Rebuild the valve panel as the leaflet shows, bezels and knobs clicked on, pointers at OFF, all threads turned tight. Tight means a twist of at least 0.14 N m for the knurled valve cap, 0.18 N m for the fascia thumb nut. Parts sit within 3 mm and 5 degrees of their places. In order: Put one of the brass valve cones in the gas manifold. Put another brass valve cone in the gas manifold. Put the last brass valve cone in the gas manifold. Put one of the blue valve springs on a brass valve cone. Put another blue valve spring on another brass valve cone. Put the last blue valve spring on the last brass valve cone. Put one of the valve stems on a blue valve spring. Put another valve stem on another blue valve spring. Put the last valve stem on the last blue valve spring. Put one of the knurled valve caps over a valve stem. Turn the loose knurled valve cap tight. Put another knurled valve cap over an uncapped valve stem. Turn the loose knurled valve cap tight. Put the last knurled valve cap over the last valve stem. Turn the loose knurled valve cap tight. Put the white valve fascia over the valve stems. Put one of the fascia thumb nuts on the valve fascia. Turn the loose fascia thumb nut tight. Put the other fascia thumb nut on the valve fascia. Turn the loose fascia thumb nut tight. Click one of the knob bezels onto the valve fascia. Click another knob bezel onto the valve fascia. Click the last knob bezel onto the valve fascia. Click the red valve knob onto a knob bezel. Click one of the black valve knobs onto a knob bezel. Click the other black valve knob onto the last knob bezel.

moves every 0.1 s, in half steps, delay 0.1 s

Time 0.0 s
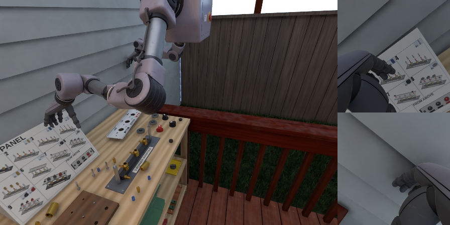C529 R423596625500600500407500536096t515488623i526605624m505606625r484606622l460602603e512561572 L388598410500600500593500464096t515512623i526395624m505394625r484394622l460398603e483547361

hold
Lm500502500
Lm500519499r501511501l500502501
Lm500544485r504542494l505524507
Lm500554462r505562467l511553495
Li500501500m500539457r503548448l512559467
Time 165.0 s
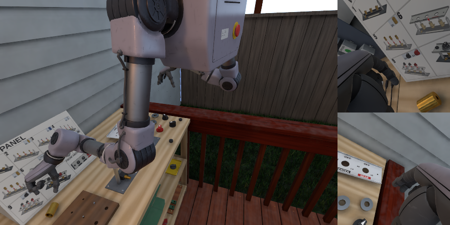C529 R494599522500600500419500559096t515488623i526605624m505606625r484606622l460602603e578577466 L378640358502596471598505522033t515487624i523421626m505457574r489460566l473462559e474581342

hold
hold
L500516500
L500534500
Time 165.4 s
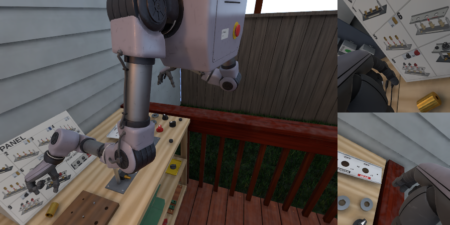C529 R494599522500600500419500559096t515488623i526605624m505606625r484606622l460602603e578577466 L378640358502596471598505522033t515487624i523421626m505457574r489460566l473462559e474581342

L500552502
L498560502
L498556500
L500540500
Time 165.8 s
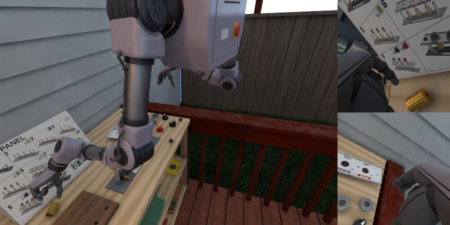C529 R494599522500600500419500559096t515488623i526605624m505606625r484606622l460602603e578577466 L378651358502596471598505522033t515487624i523421626m505457574r489460566l473462559e473582345

L502522500
hold
hold
hold
L491514505t500498500i500502500
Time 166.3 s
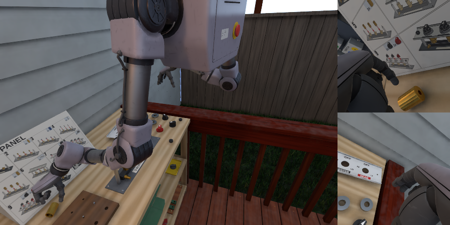C529 R494599522500600500419500559096t515488623i526605624m505606625r484606622l460602603e578577466 L378655358502596471598505522033t515487624i523421626m505457574r489460566l473462559e472582347

L484530512t500495500i500505500
L484536512
L491534507t500496500i500505500
L498532502t500496500i500505500
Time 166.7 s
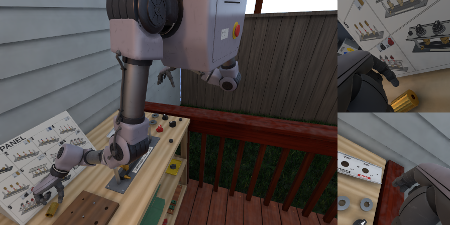C529 R494599522500600500419500559096t515488623i526605624m505606625r484606622l460602603e578577466 L376660360502596471598505522026t515482624i523425626m505457574r489460566l473462559e467581351

L500528502t500496500i500505500
L500518500t500496500i500505500
Lt500496500i500505500
Lt500496500i500505500
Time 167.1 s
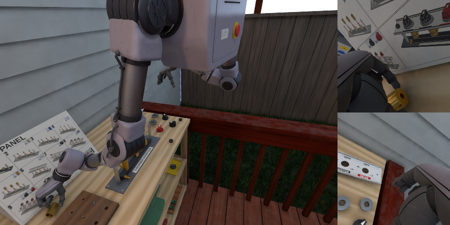C529 R494599522500600500419500559096t515488623i526605624m505606625r484606622l460602603e578577466 L375665361502596471598505522019t515478624i522432626m505457574r489460566l473462559e465581353

L500500500t500496500i500505500
Lt500499500i500501500
Lt500496499i499505498r500500499
Lt501491498i499509497m500500497r500500497l500500498
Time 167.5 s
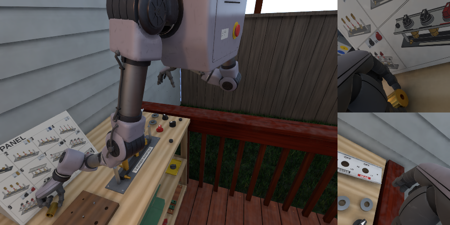C529 R494599522500600500419500559096t515488623i526605624m505606625r484606622l460602603e578577466 L375665361502596471598505522016t515476625i522435626m505457574r489460566l473462559e465581353

Lt501488497i499511496
L500490500i499510497m500500497r500500497l500500497
L500480500i499511497m500500497r500500497
L500474500m500500497l500500498
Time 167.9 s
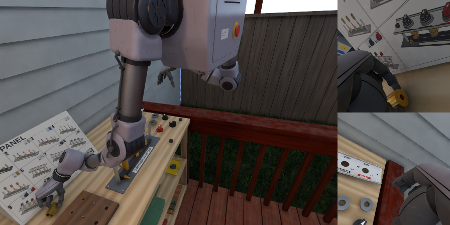C529 R494599522500600500419500559096t515488623i526605624m505606625r484606622l460602603e578577466 L375664361502596471598505521014t514475624i522436625m505456571r489459562l473462556e466581352

L500476500t502489498m500500497r500500497l500500498
L498486500
L500494500m500500497r500499497l500499498
hold
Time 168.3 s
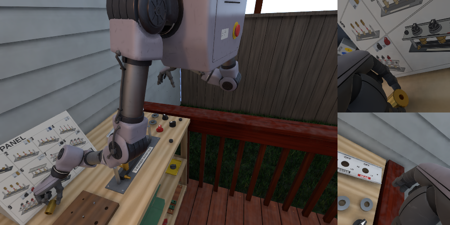C529 R494599522500600500419500559096t515488623i526605624m505606625r484606622l460602603e578577466 L375660360502596471598505521014t514475624i522436625m505456567r488459559l473462554e467581351

Lm500500497r500499498l500499498
Lt502490498i499509497m500499498r500499498l500499498
L498496500t502493498i499507498m500499498r500499499
L498492500t502494499i499506499m500499500r500499500
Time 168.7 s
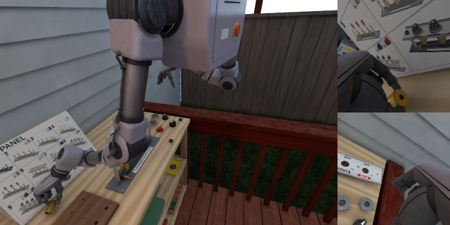C529 R494599522500600500419500559096t515488623i526605624m505606625r484606622l460602603e578577466 L375660361502596471598505522014t514475624i522436625m505456564r488458556l472461552e467581351

L498488500t502495499i500504499m500500501r500500502l500500501
L500488500t502496499m500501503r500501503l500500502
L500490500t501497500i500504499m500501503r500501503l500501503
L500490500m500500503r500501503
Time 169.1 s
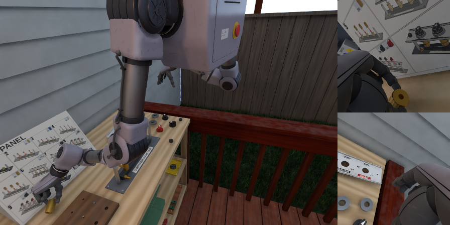C529 R494599522500600500419500559096t515488623i526605624m505606625r484606622l460602603e578577466 L375658361502596471598505522015t516476624i522435626m505456565r488458558l472461552e468582350

L500490500i500503499m500500503l500501502
L500490500t500497499i500502499m500500503r500501502
L500490500l500500502
L500490500r500500502
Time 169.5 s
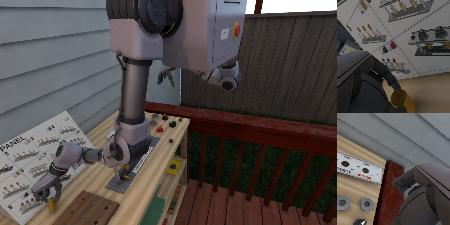C529 R494599522500600500419500559096t515488623i526605624m505606625r484606622l460602603e578577466 L375656361502596471598505522015t516476624i522435625m505456569r489459561l473462555e469582349

L500488500m500500501
L500490500r500500501
L500494500
hold
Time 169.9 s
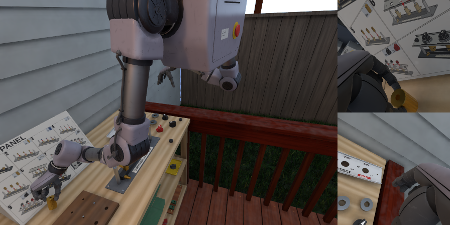C529 R494599522500600500419500559096t515488623i526605624m505606625r484606622l460602603e578577466 L375654360502596471598505522015t515476624i522435625m505456570r489459563l473462556e469582349

Li500502500m500500501
hold
L500494500500498500500t500496499i500504499l500501501
L506474499504486501500t500492499i499509498m500500499r500500499l500501500
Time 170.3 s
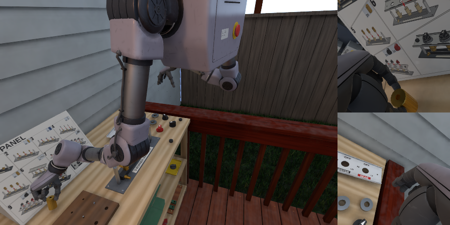C529 R494599522500600500419500559096t515488623i526605624m505606625r484606622l460602603e578577466 L375654360502596471598505522015t515476624i522434626m505456571r489459563l473462556e469582349

L513452496510470501500t501488498i499512497m500500497r500500497l500500498
L525436494514454504500
L535428493516442504500t502488497i499512496m500500497r500500497l500500498
L542426492517436507500m500500497r500499497l500499498
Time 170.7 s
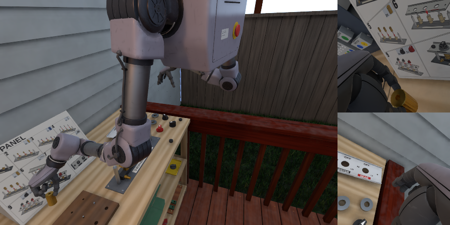C529 R494599522500600500419500559096t515488623i526605624m505606625r484606622l460602603e578577466 L379644360506598479590504544014t515475624i522436626m505456568r489459560l473462555e472582346

L542422492517434509500m500500497l500499498
L544422490515434510500
L544424490515436510500m500500497r500499498l500499498
L540434492511444510500
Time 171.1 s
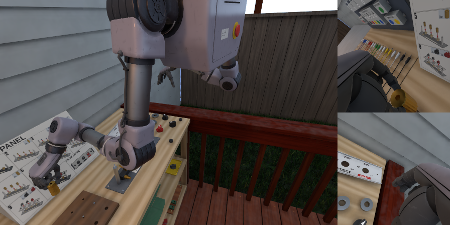C529 R494599522500600500419500559096t515488623i526605624m505606625r484606622l460602603e578577466 L388628359505600494560502580014t515475624i522436626m505456565r488458557l473461553e474582344

L531446494507454509500
L519468497503472507500
L508488499502488502500
hold
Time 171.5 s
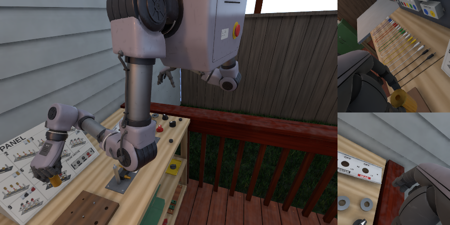C529 R494599522500600500419500559096t515488623i526605624m505606625r484606622l460602603e578577466 L393619358499600500537500593014t515475624i522436626m505456563r488457556l472460551e475582344

hold
hold
B500495500
B500487500
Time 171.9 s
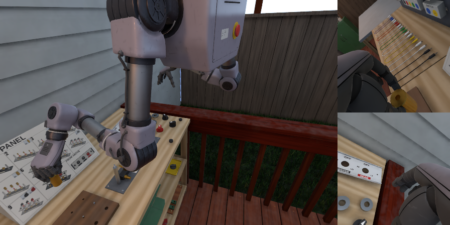C529 R494599522500600500419500559096t515488623i526605624m505606625r484606622l460602603e578577466 L393619358500600500536500593014t515475624i522436626m505456563r488457556l472460551e475582344

B500477500
B500468499
B500459499
B500452500
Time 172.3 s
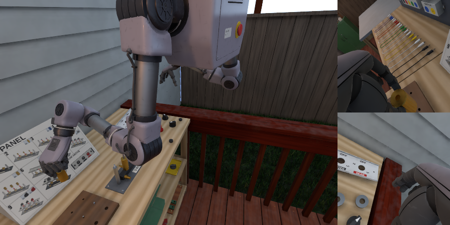C529 R500599530500600500419500559096t515488623i526605624m505606625r484606622l460602603e585577475 L399619366500600500537500593014t515475624i522436626m505456563r488457556l472460551e482582354

B500444500
B500439500
B500434499
B500431499
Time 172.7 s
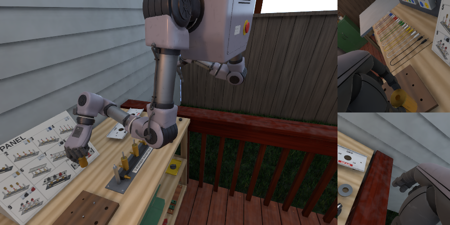C529 R514599549500600500419500559096t515488623i526605624m505606625r484606622l460602603e600577495 L413619385500600500537500593014t515475624i522436626m505456563r488457556l472460551e497582374

B500428499
B500426500
B500427500
B500427500
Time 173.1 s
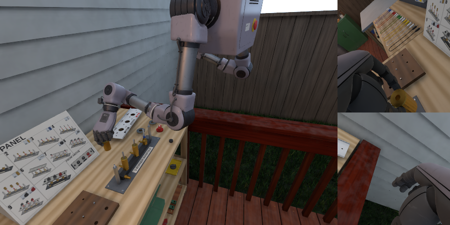C529 R530599570500600500420500559096t515488623i526605624m505606625r484606622l460602603e613577513 L428619406500600500537500593014t515475624i522436626m505456563r488457556l472460551e510582392

B500430499
B500435499
B500440499
B500445500
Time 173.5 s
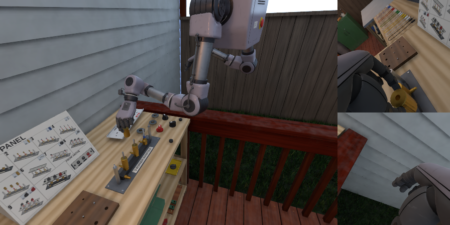C529 R547599593500600500420500559096t515488623i526605624m505606625r484606622l460602603e630577536 L445619430500600500537500593014t515475624i522436626m505456563r488457556l472460551e527582415

B500451500
B500461500
B500469499
B500479500
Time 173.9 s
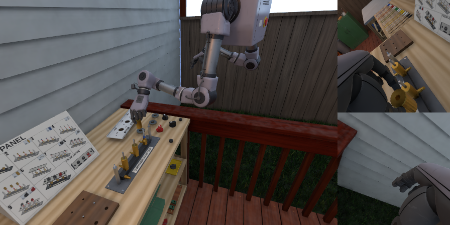C529 R559599610500600500420500559096t515488623i526605624m505606625r484606622l460602603e643577553 L458619447500600500537500593014t515475624i522436626m505456563r488457556l472460551e539582432

B500488500
hold
hold
hold
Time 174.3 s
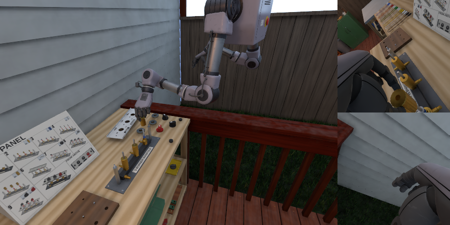C529 R563599615500600500420500560096t515488623i526605624m505606625r484606622l460602603e646577558 L461619451500600500537500593014t515475624i522436626m505456563r488457556l472460551e543582437

hold
hold
L500512498499500506500
L501528496501500510500
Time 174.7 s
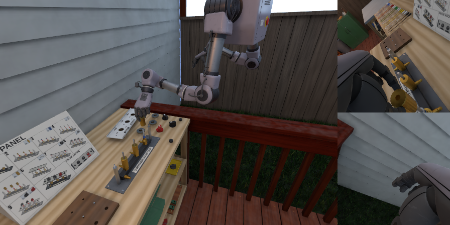C529 R563599614500600500420500560096t515488623i526605624m505606625r484606622l460602603e646577557 L461619451500600500537500593014t515475624i522436626m505456563r488457556l472460551e543582437

L503546496501500508500
L500554498
L498556500500500502500t503488497m500499500
L500548500
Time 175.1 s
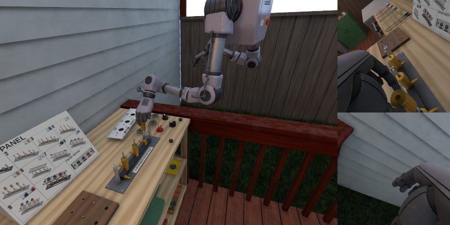C529 R563599614500600500420500560096t515488623i526605624m505606625r484606622l460602603e646577557 L461628450495600500537502593014t515475624i522436626m505456563r488457556l472460551e546582437

L500538500
L500532500
L500532500
L500534500
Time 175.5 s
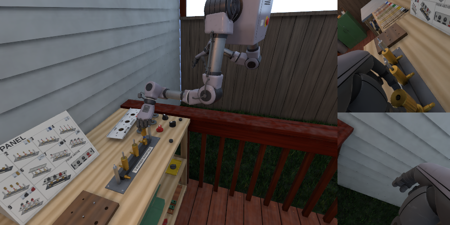C529 R563599614500600500420500560096t515488623i526605624m505606625r484606622l460602603e646577557 L461637450495600500537502593014t515475624i522436626m505455563r488457556l472460551e546582438

L500524500
hold
hold
hold
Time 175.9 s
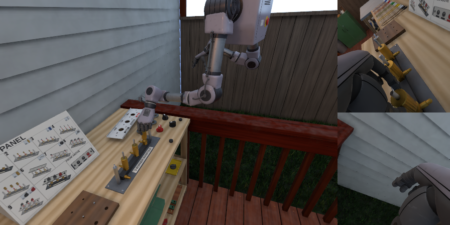C529 R563599614500600500420500560096t515488623i526605624m505606625r484606622l460602603e646577557 L461641450495600500537502593014t515475624i522436626m505455563r488457556l472460551e546583439

hold
hold
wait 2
L498498498
hold
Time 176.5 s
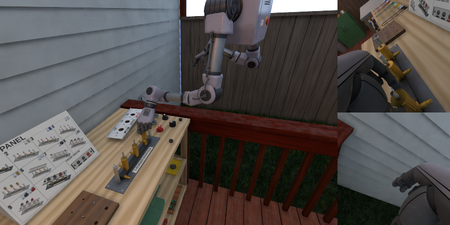C529 R563599614500600500420500560096t515488623i526605624m505606625r484606622l460602603e646577558 L461641450495600500537502593014t515475624i522436626m505455563r488457556l472460551e546583439

hold
hold
hold
L500502502
L500506502
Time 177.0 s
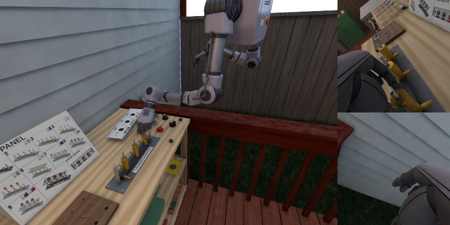C529 R563599614500600500420500560096t515488623i526605624m505606625r484606622l460602603e646577558 L461641450495600500537502593014t515475624i522436626m505455563r488457556l472460551e546583439

L500508500
L500508500
L500508500
L500510502
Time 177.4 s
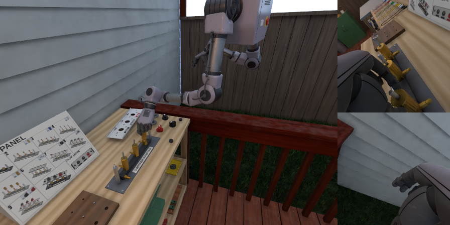C529 R563599614500600500420500560096t515488623i526605624m505606625r484606622l460602603e646577558 L461642450495600500537502593014t515475624i522436626m505455563r488457556l472460551e546583439

L500510500
L500500500
L502498498
hold
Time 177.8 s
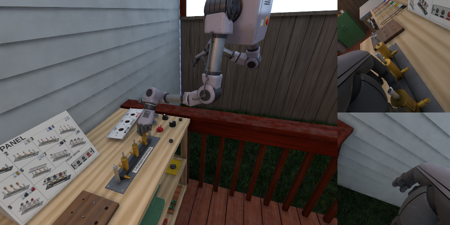C529 R563599614500600500420500560096t515488623i526605624m505606625r484606622l460602603e646577557 L461644450495600500537502593015t515476624i522437625m505455563r488457556l472460551e546583440

hold
hold
hold
L500498498500516500500
L498498498500538500500
